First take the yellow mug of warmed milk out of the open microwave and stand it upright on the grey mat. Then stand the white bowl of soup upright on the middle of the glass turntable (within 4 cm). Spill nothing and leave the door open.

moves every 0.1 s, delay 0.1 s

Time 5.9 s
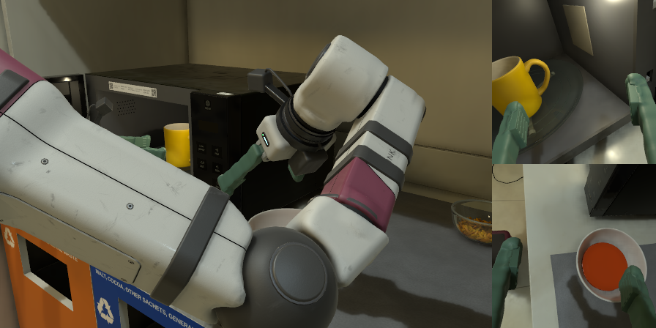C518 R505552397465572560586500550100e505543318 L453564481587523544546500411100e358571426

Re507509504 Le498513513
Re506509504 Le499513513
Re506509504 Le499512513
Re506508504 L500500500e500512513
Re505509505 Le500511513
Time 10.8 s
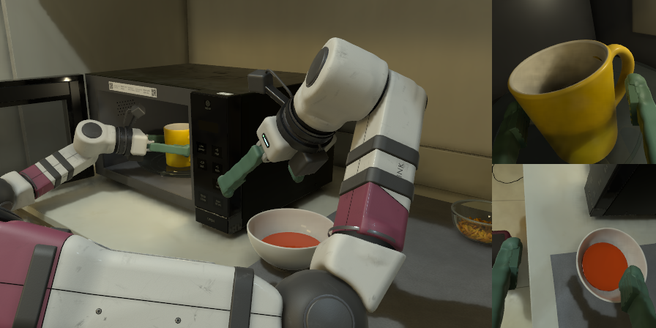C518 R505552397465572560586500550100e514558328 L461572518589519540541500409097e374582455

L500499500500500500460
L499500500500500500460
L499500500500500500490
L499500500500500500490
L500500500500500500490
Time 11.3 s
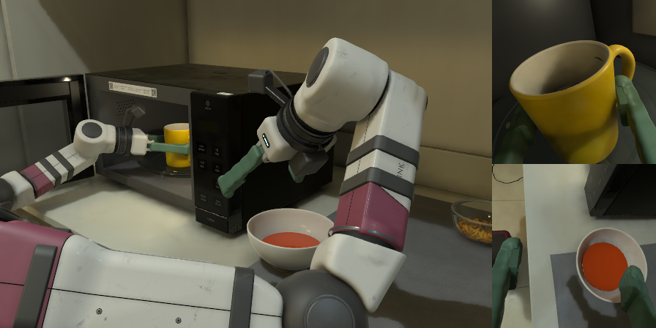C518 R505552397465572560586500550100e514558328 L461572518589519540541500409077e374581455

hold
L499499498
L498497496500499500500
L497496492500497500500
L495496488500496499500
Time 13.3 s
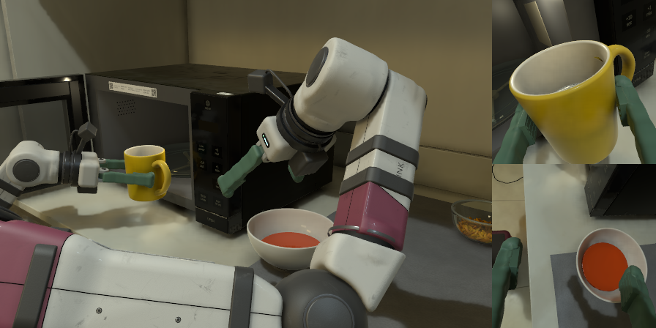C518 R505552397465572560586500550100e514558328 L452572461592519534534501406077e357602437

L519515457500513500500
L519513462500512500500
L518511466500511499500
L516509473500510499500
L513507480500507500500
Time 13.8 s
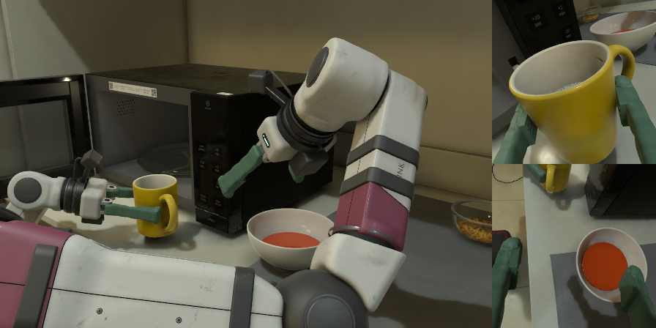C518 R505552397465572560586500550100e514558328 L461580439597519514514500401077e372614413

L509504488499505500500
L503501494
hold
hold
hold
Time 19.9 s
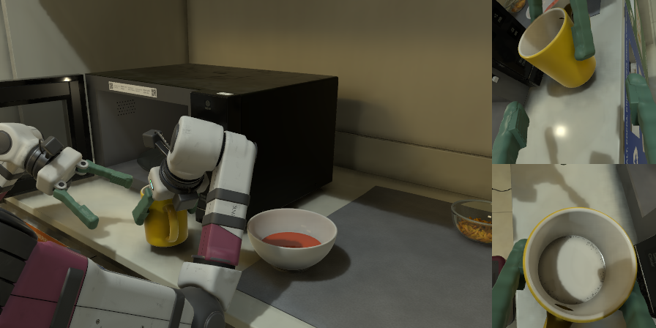C518 R464580434466574558587500550081e482588368 L441577437586548485467531411100e354594445

hold
hold
hold
R504497494
R509495488500501500500 L501500499500500500460
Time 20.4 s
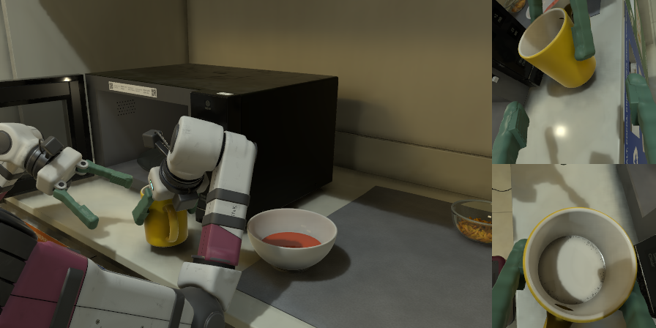C518 R464580434466574558587500550081e482588368 L441577437586548485467531411100e354594445

R515493481500503500500 L505499498502502500460
R520492475500504500500 L509497497504505500460
R526490468500505500500 L516495495507508500500
R530490463500506500500 L522494493510510500460
R532490460500507500500 L526494492511511500462
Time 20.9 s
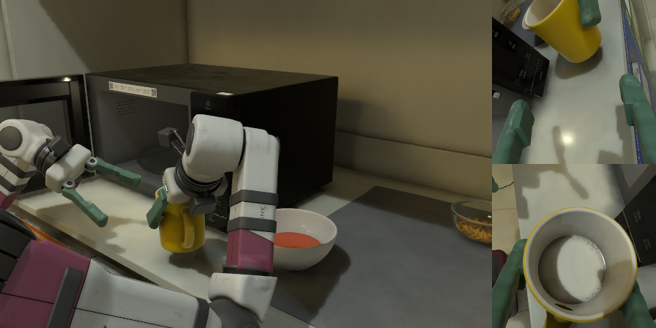C518 R474576421470574561590500543081e494586357 L446576436585549481459538417086e361595445

R533491458500508500500 L527493491512512500500
R533493457500509500500 L527493491513513499500
R533494457500510500500 L527493491513513499500
R535496460500511500500 L527494491513513500500
R538498464500511499500 L528494491513512501500
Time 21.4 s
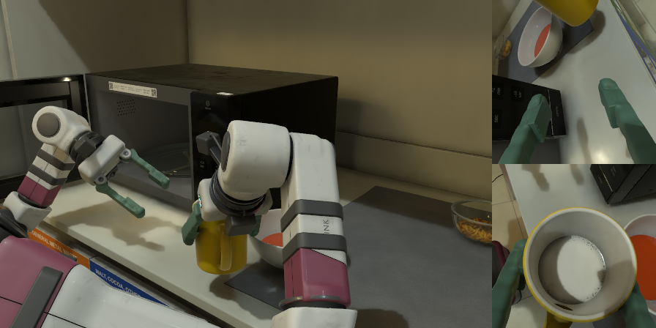C518 R492572398481573565596501528081e509573322 L462572431580554473442556440052e384594442

R543499470500512499500 L528494490513512500500
R546500476500512500500 L529495490513512500500
R548501483500511500500 L529496490514511501500
R549502488500511499500 L530497489514511501500
R548504492500511499500 L531498487515510501500
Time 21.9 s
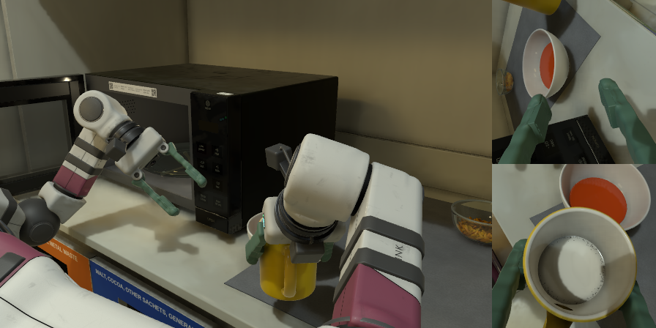C518 R517573384495573568600501507081e507555294 L478570425572562470431566471052e404586437

R546505495500510499500 L531499486515509501500
R543507499500510500500 L531500487516507502500
R539509503500509500500 L531502490516506503500
R533510507500507499500 L528504497516505503500
R527510509500506499500 L524505503514503503500
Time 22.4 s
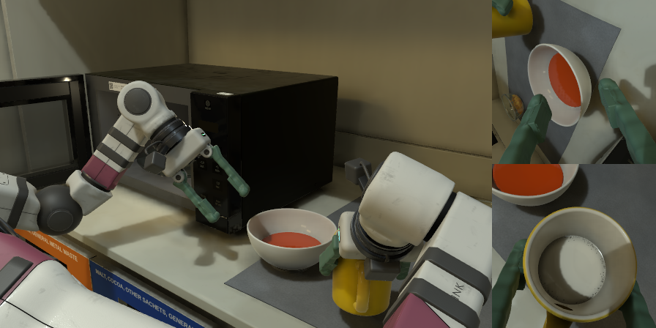C518 R541578382507573567599501489081e508559298 L496571419565573479425567503052e419576427

R520508509499505500500 L517504508510501503500
R513505508500503500500 L509503510507500502500
R505502505 L503501508504499501500
R500499502500501499500 L500500503
hold
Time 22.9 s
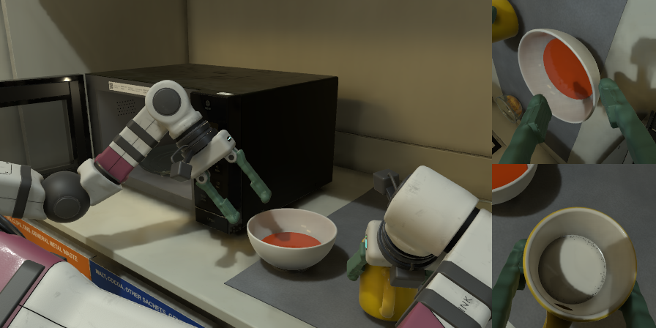C518 R550582386511574567599500483081e509564306 L503573422561579489422562514052e423569425

R498498500500500500500 L499499500500500499500
hold
hold
hold
R499497500
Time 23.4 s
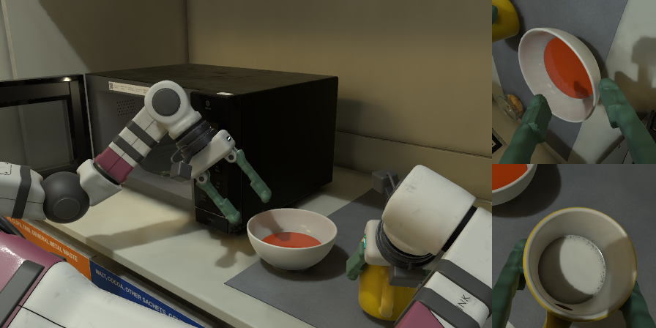C518 R550582386512574567598500483081e509564306 L503573422561578489423562514052e423569425

R498497500 L499499499
hold
R499498499 L499499500
hold
hold
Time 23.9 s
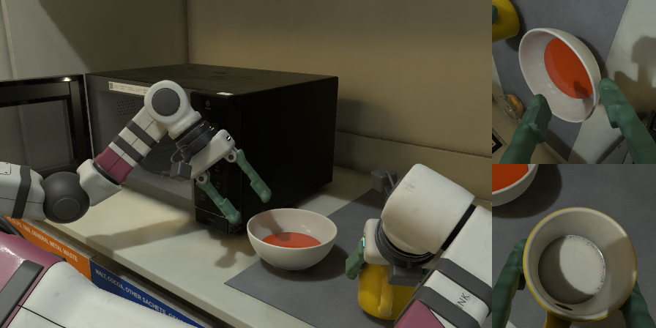C518 R549581386511574567598500483081e509564306 L503573422561578489423562514052e423569425

R499500500 L499507500
R499502500 L499515500
R499503499 L499521500
R499503499 L499524500500500500460
R499503500 L499521500500500500460
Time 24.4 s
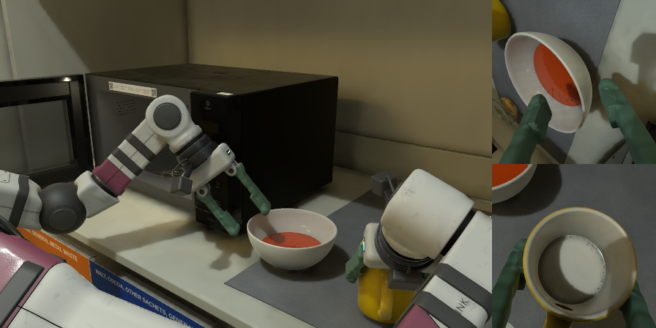C518 R549583386511574567598500483081e509565306 L503580422561578489423562514052e422574423

R499504500500500500519 L499516500500500500460
L499509499
L499503499500500500460
L500500500500500500464
hold
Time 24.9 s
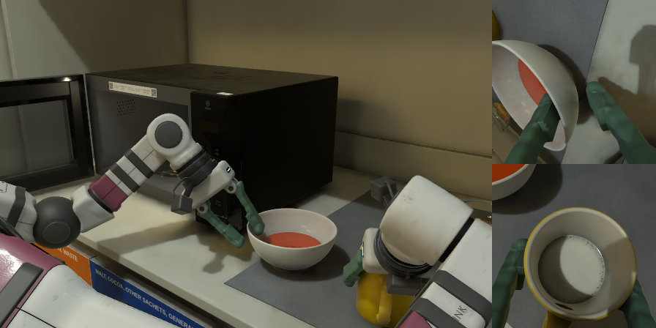C518 R549584386511574567599500483089e509566306 L502586422561578489423562514023e420579421

hold
hold
hold
hold
hold
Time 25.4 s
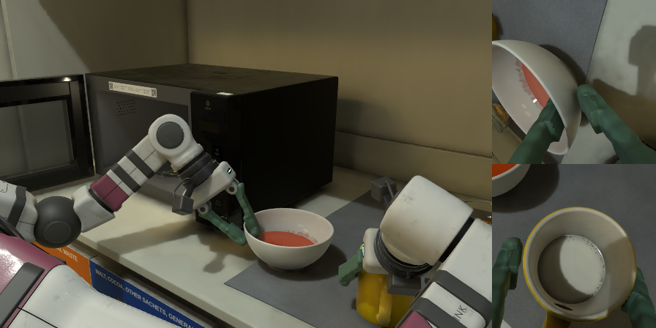C518 R549584386511574567598500483100e509566306 L503587422561579489422562514010e420578421

hold
hold
L499496500
L499495500
hold
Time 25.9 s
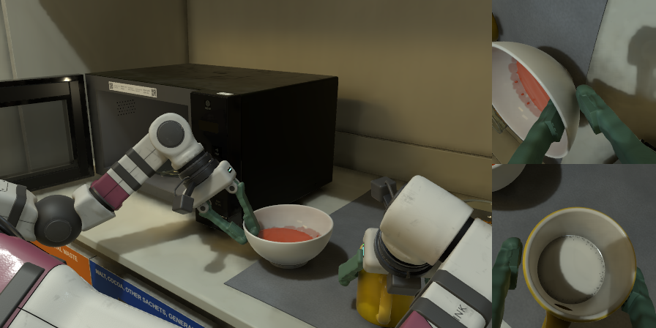C518 R549584386511574567598500483100e509566306 L503586422560579489422561514008e421578421

hold
hold
hold
L499498499
hold
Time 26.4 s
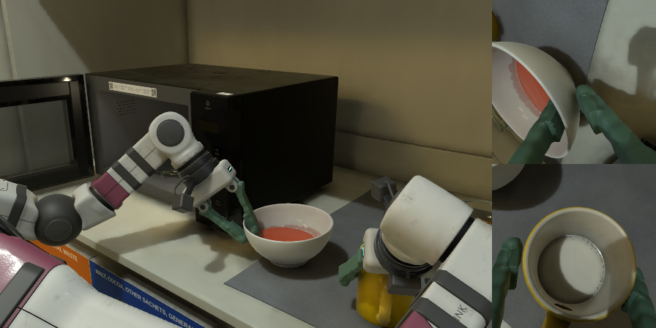C518 R549585386511574566598500483100e509566306 L503586422560579489422561514008e421578421

hold
hold
R499494496 L497496498500502498500
R498488492 L494493495500505498500
R496482486 L490490493500508499500
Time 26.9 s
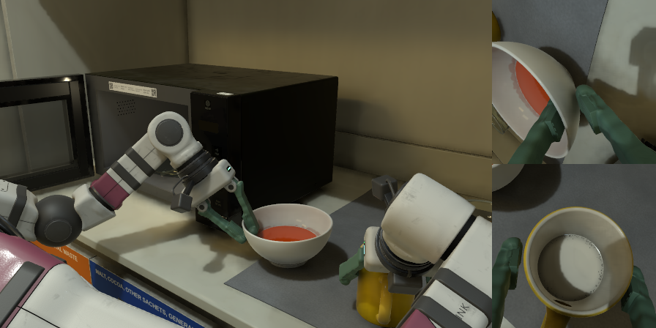C518 R549583385511574566598500483100e509565305 L502586421560579488423562515007e421578421

R496476482499500500500 L487487491500510499500
R496472481 L484487490500513498500
R496470481498500500500 L482489491499515497500
R496471481498500500500 L482494495499513498500
R496473483498500500500 L481497498499511498500
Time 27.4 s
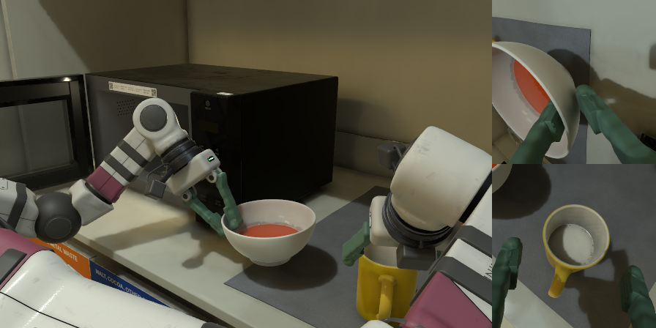C518 R548569375512575565598500482100e508553297 L494580417557578474429563532007e419578424

R497479487498500501500 L476499503499509497500
R498485491498500501500 L470500508498508497500
R499492496 L462502515498506498500
R499497499 L456502520498504498500
L453502522498500498500
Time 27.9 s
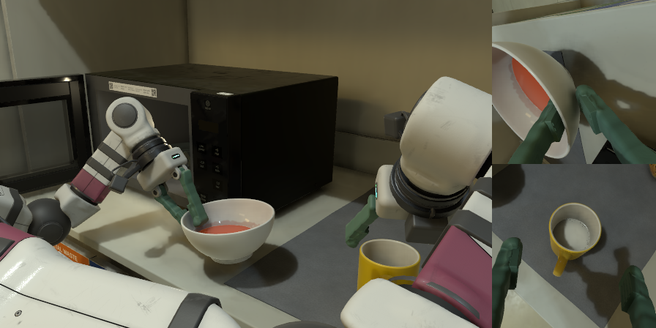C518 R547561370511577563598500482100e507545294 L478581421555575464437566541007e411583430

L452501523499496498500
L453500522499492498500
L455499520499488499500
L459498517499484500500
L464497514499482500500
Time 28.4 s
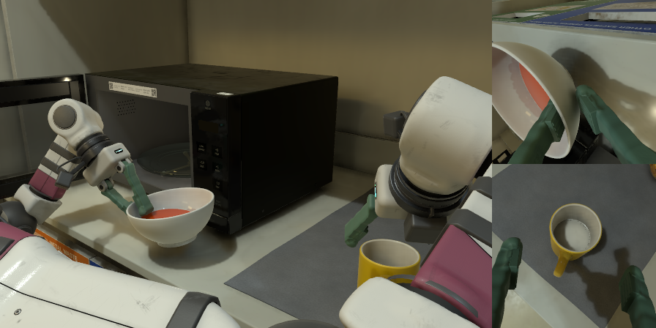C518 R546561370511577563598500483100e507545294 L453581433561574471434568532007e389590443

L470495513499481500500
L474495514500481499500
L478494516500481499500
L482493517499482499500
L487492518499482499500
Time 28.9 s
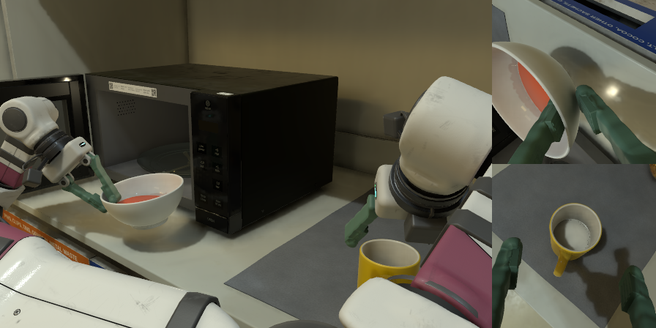C518 R546561370511577563598500482100e507545293 L438579442567574495426567506007e369587451

L491492519500481499500
L494491521501481499500
L497490522500482499500
L500489525500482498500
L502489528501482498500
